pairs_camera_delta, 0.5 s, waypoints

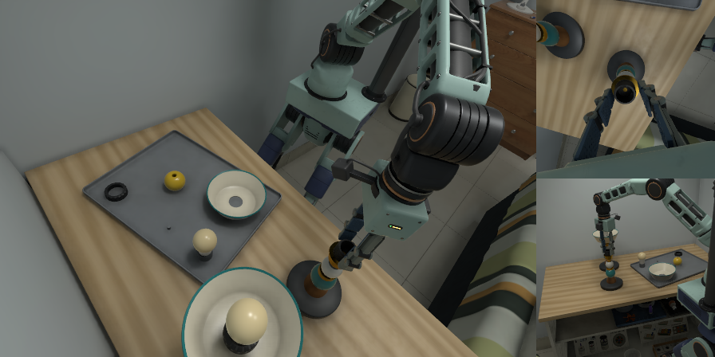R 149 127 508, -18 64 74, 18 -72 67, 48. Camera 667, 17 -64 -75

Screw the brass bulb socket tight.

position x=+0 y=+1 z=+0 rotation rx=+11.5 ry=-42.3 rz=-49.0
